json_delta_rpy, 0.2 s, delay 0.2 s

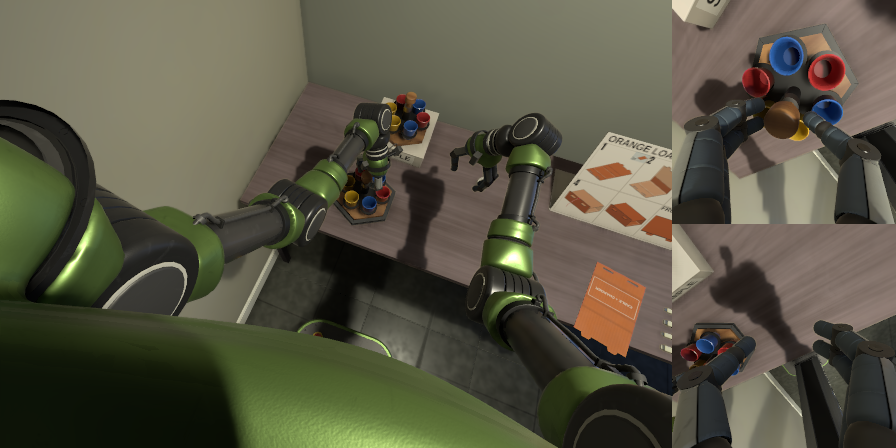R 650 -160 1061, -1 -2 -100, -43 -90 2, 63, tips 0 -40 145, 12 40 147, -12 39 147. L 616 105 963, 15 15 -98, -70 -68 -21, 41, tips 0 30 146, 12 -29 146, -12 -29 147. Base. Camera 91 20 1816, 37 13 -92, 34 -94 0

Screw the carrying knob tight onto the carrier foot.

{}
